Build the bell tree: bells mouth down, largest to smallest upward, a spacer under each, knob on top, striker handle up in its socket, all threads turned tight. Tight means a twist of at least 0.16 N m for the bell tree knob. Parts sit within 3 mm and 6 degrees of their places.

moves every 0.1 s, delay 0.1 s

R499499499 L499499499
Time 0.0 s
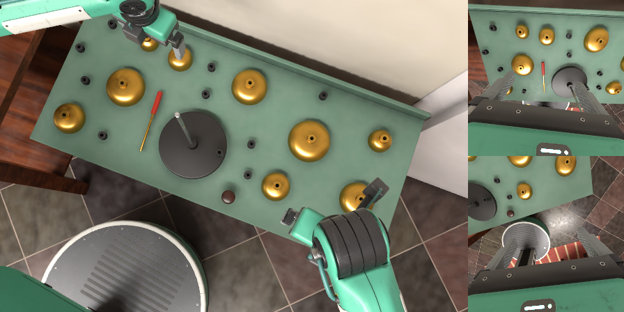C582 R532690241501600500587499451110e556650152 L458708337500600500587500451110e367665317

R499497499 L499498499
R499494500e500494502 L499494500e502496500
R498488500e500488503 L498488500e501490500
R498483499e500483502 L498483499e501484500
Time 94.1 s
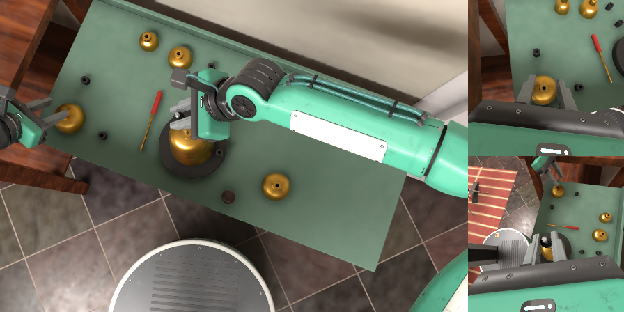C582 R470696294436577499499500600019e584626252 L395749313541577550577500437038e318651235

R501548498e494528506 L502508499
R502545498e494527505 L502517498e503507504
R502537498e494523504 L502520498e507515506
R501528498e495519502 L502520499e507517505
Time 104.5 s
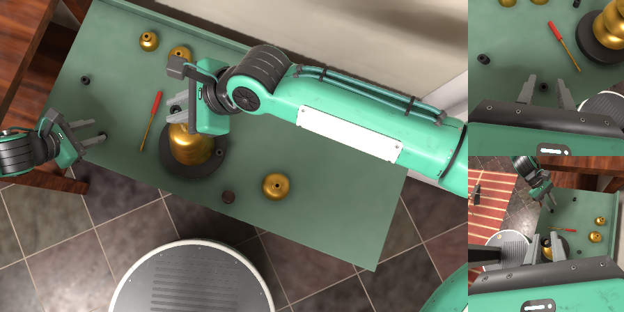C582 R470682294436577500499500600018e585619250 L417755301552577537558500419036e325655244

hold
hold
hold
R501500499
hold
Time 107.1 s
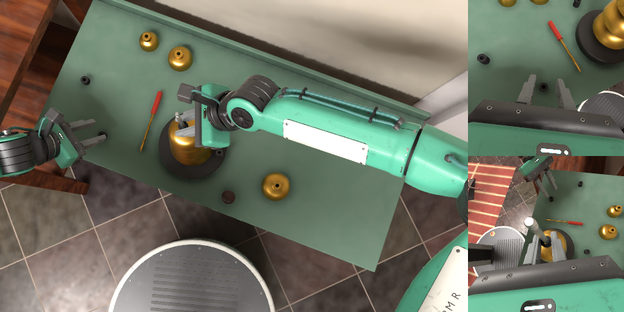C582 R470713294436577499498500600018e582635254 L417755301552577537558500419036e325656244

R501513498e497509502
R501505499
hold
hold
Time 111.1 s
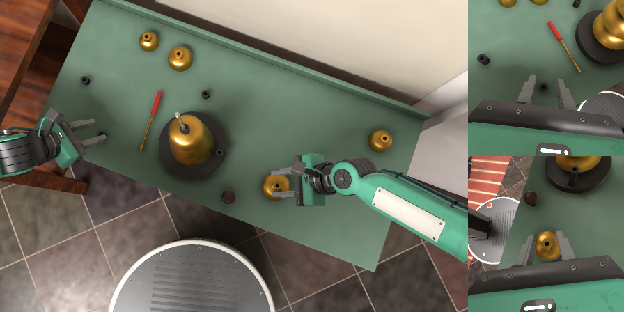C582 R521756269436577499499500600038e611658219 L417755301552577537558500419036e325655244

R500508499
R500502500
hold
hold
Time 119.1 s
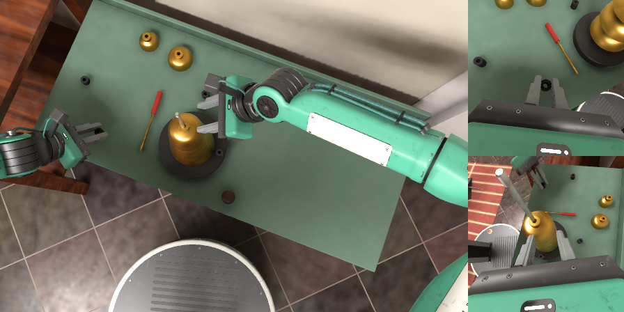C582 R481713300436577501502500600038e588638249 L420753301553576537558500418018e325655244

R493532550500513500500e470522519 L527452496500505500500
R489530548501513500500 L527452496500504500500
R485529547501514500500 L527451495500504500500e510468514
R482531545501515500500 L527452495500505500500
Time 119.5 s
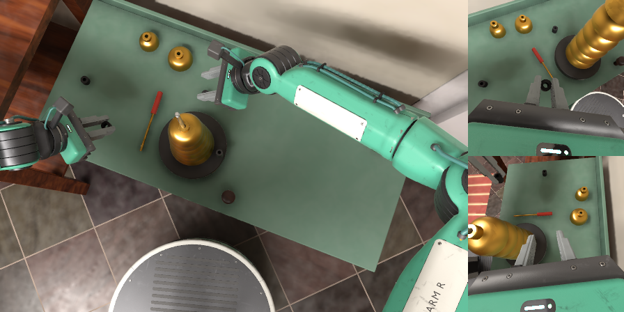C582 R480725321437577512519501598038e578647256 L431733300555576534552500415018e327643249

R478530545501515500500e452522519 L527451496500505500500
R474529542501514499500 L527451496500505500500
R472529540501513499500 L527452495500505500500
R473526534501511500500 L528451495500505500500
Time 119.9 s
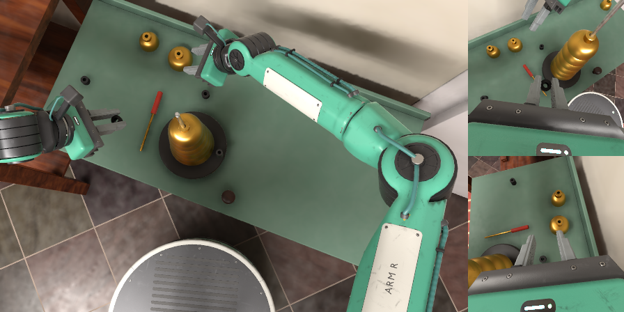C582 R471738340440577524538501592038e560656263 L442713298557577530547500412018e332629253

R478520526501508500500 L528452496500505500500e516467509
R485512517 L529453495500505500500e519468509
R493504507 L531456495500505500500e521473510
L536464494500504500500e525479514
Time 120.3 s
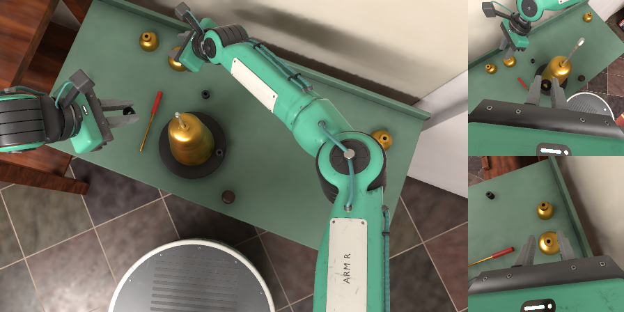C582 R462748352444577531548500588038e541666265 L453693297559577526540500408018e338616257

L542474494500503500500e532484519
L541487495e533490520
L534497496e530496518
L522501497e519499512
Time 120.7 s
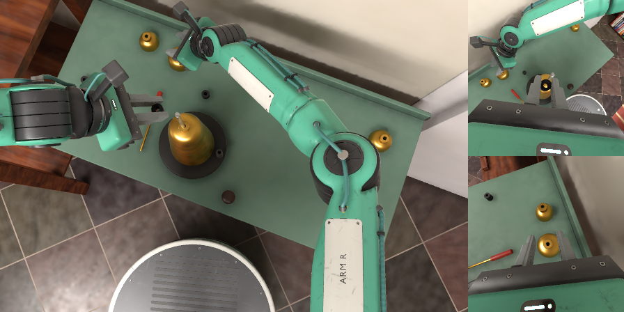C582 R461748353444577531548500587038e540666265 L468682295560577523536500407018e350608263

L510501497
hold
R500499498 L500499498
hold
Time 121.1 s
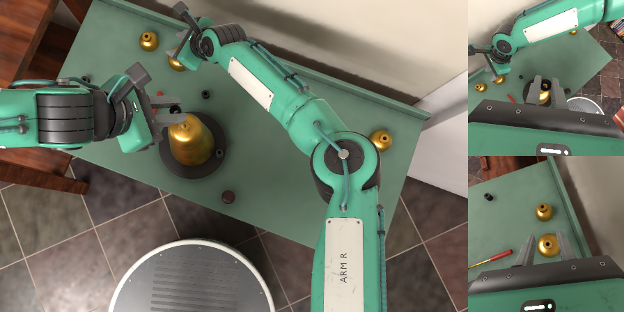C582 R461748353444577531548500587038e540666265 L474682294560577523536500407018e355608266

L501501499500501500500
L500503499
L500504499
L500504499
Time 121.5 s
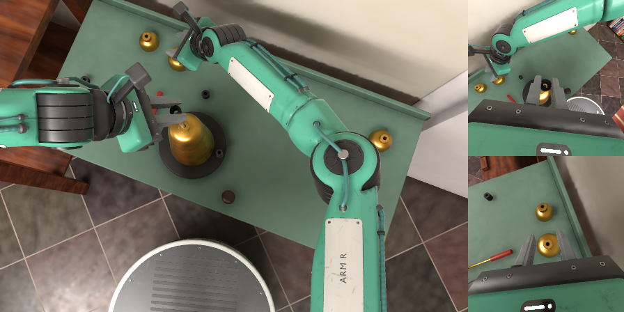C582 R461748353444577531548500587038e540666265 L474683294560577522535500406018e355608266

L501504499
L501504499
L501503498
hold
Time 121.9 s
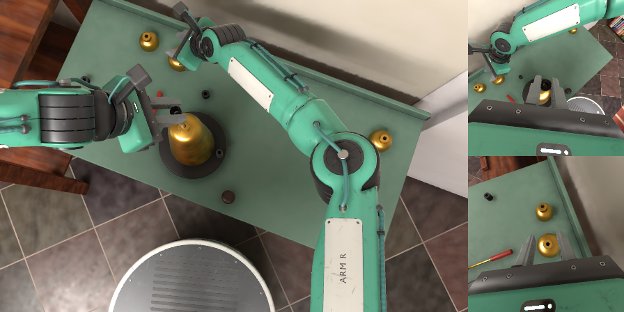C582 R461748352444577531548500587038e540666265 L474685295560577522535500406018e355610267

hold
hold
L500510499
R500500498 L500522499
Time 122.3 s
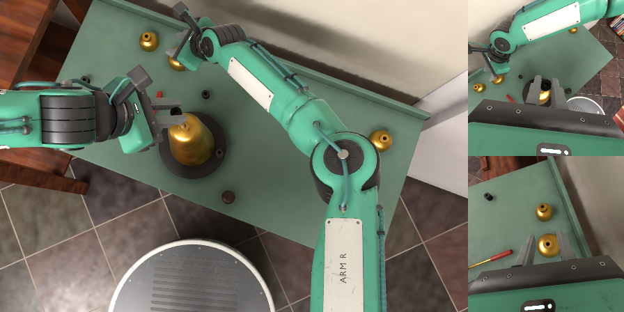C582 R461748352444577531548500587038e540666265 L474686294560577523535500406018e355610267

R500508499 L501536499
R499516498 L501543499e505529510
R500520498 L500542499e506530509
R500519498 L500535499e505527507
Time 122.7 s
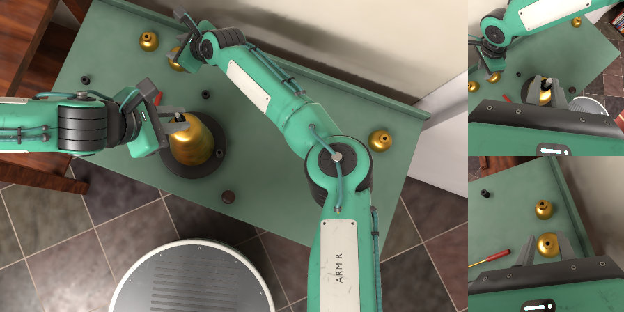C582 R461753352444577531548500588038e539669264 L474701294560577522535500406018e357619270

R500516498 L500524499e502521504
R500514498 L501516499e503514503
R501506499 L501506499e503504502
hold
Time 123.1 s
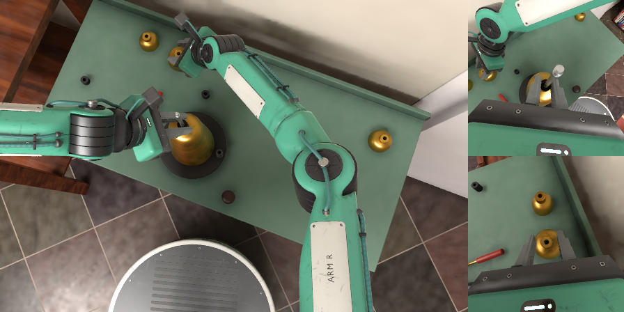C582 R461760352444577531548500587038e534675263 L474711295560577522535500406018e358628272

hold
hold
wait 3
R500497498
hold
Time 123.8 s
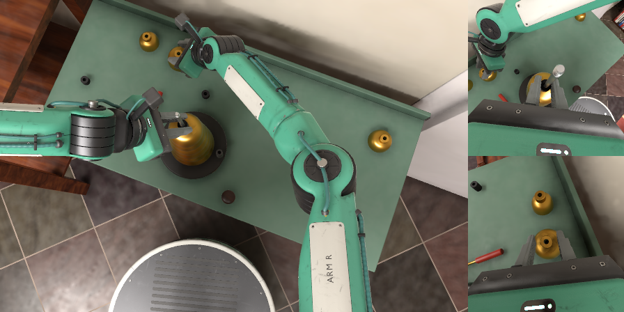C582 R461760352444577531548500587038e534676262 L474711295560577522535500406018e358628272

hold
hold
R501499499500500500462 L500500498500500500518
hold
R500498498
